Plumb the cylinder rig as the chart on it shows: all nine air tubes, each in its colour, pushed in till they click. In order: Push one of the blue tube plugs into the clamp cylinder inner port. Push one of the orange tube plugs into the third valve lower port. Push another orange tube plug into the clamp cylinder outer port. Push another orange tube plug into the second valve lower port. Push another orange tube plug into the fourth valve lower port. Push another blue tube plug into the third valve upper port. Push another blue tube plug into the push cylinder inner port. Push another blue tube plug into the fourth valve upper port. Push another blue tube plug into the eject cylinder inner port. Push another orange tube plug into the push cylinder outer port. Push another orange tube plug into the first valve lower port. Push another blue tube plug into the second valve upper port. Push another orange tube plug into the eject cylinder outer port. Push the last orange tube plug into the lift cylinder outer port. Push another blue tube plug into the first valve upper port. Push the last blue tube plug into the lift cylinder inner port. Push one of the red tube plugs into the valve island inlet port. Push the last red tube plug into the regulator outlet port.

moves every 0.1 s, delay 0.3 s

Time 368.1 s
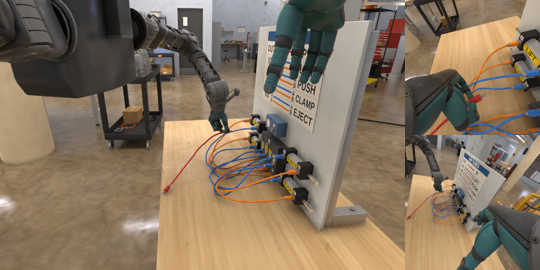C523 R532516342486598510559500580096t515488623i521606624m504606625r487607622e442486292 L528606505536591480536467413001t518465606i518441608m507455563r490457555e482514561

L529505476497510500500i505521485
L528507485497506500500
L526508495
L522509501
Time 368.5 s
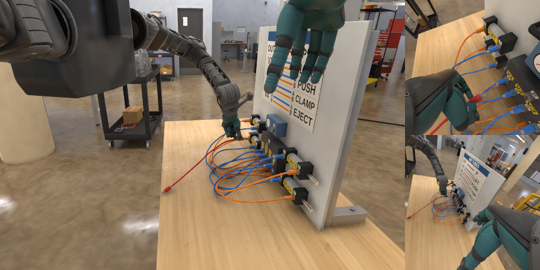C523 R532516342486598510559500580096t515488623i521606624m504606625r487607622e442487292 L541608489531589467517461410001t518465606i518441608m507455563r490457555e490521553

L517507502
L510504502
L505502501
hold
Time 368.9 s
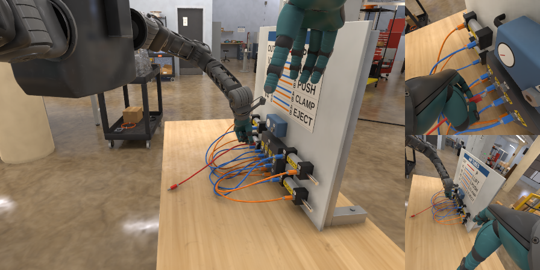C523 R532516342486598510559500580096t515488623i521606624m504606625r487607622e442487292 L552611485529588463512459410001t518465606i518441608m507455563r490457555e495524549

L500500500
hold
L501500501500501500500
L505500500500502499500
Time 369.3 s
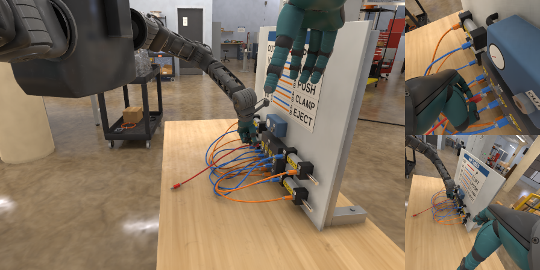C523 R532516342486598510559500580096t515488623i521606624m504606625r487607622e442487292 L555612486529588463512459410001t518465606i518441608m507455563r490457555e496525547

L509500500500502498500
L510500500500501498500
L510500500500501498500
L509499501t502481488i505521484
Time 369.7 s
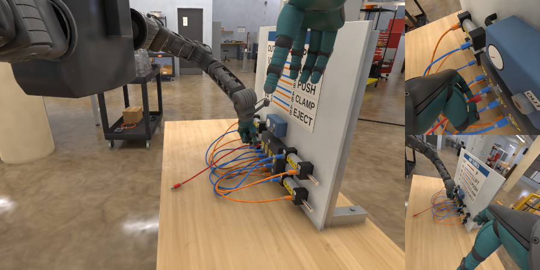C523 R532516342486598510559500580096t515488623i521606624m504606625r487607622e442487292 L556612486529588463510458410001t518465606i518441608m507455563r490457555e496525547

L507499501
L506499501
L505499500
hold
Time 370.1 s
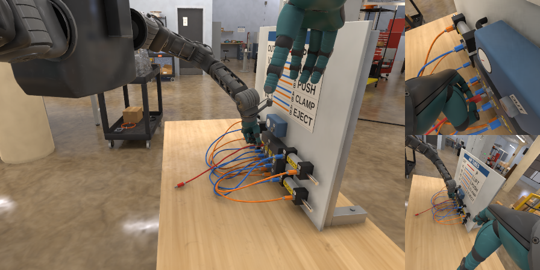C523 R532516342486598510559500580096t515488623i521606624m504606625r487607622e442487292 L560612486530587462508458409001t518465606i518441608m507455563r490457555e497525547

hold
hold
L504498501
L506497501500499500500
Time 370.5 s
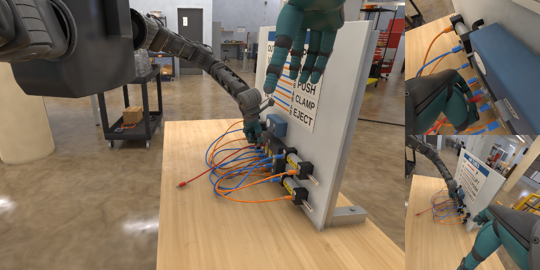C523 R531516342486598510559500580096t515488623i521606624m504606625r487607622e442487292 L561612486530588462508458409001t518465606i518441608m507455563r490457555e497526546

L508496501
L510495502500499499500
L511495502500499498500
L513495502
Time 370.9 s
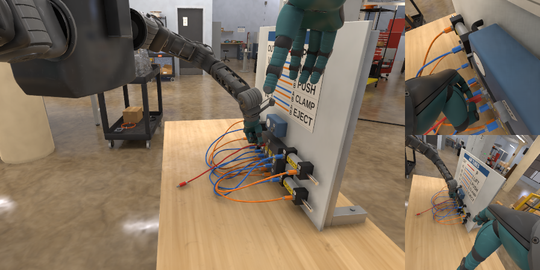C523 R531516342486598510559500580096t515488623i521606624m504606625r487607622e442487292 L562612486530588462509458410001t518465606i518441608m507455563r490457555e498526546

L515494502
L516494502500500498500
L516494503t505480487i505521485
L516494503
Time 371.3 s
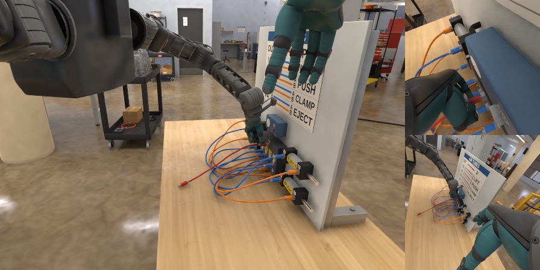C523 R531516342486598510559500580096t515488623i521606624m504606625r487607622e442487292 L563612487531588463509458410001t515464606i518441608m507455563r490457555e498526545

L514494503500500498500
L514495502
L510497501500500499500
L504499500500501500500
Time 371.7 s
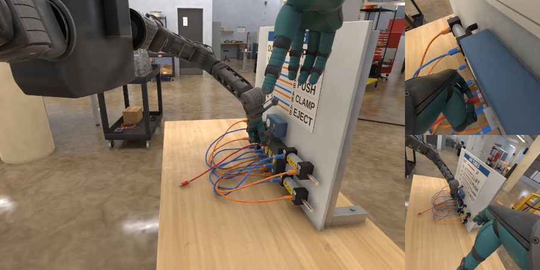C523 R531516342486598510559500580096t515488623i521606624m504606625r487607622e442487292 L565612487531588463509458410001t514464605i518441609m507455563r490457555e499526545

L499501500500501501500
L496502499500501502500
L496503499
Lt505484490i504518488m500500499r500499500
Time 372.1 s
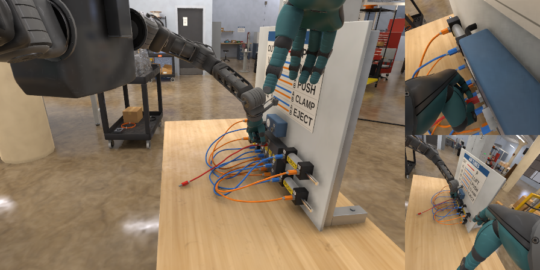C523 R531516342486598510559500580096t515488623i521606624m504606625r487607622e442487292 L565612487531587463509458410001t514464605i518441609m507455563r490457555e499526545

L497502499
Lt504482489i504519487
Lt503485491i503515490
Lt501495497i501506497
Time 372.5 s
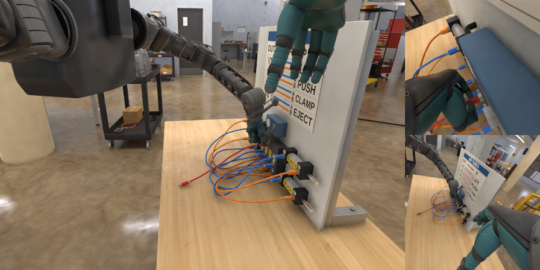C523 R532516342486598510559500580096t515488623i521606624m504606625r487607622e442487292 L565612487530588462509458409001t515465606i518441608m507455563r490457555e499526545

Lt500501500i500499500
Lt500503500i499497500
Lt499505500i499495500
L498501499t499504500
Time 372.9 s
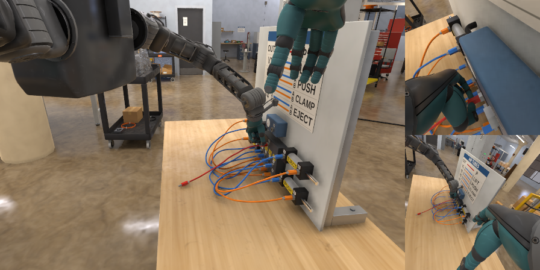C523 R532516342486598510559500580096t515488623i521606624m504606625r487607622e442487292 L565612487529588463509458409002t516465606i519441608m507455562r490456555e499526545

L499500499t500502500i500497500m500500502r500501501
L497499499t502500501m500501506r500502505
L494496498m500502507
L489490499i500500499m499501507r500501505
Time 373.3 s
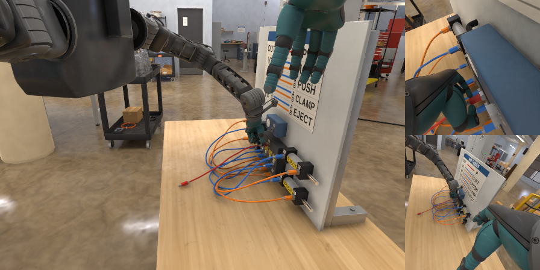C523 R531516342486598510559500580096t515488623i521606624m504606625r487607622e442487292 L564613486529588462509458409009t515470606i518436608m507455562r490456555e498526545

L486486498500499500500m499500506r500501505
L480485497501493500500r500501505
L474488494501486501500
L466496492502477502500m500500501e503503496
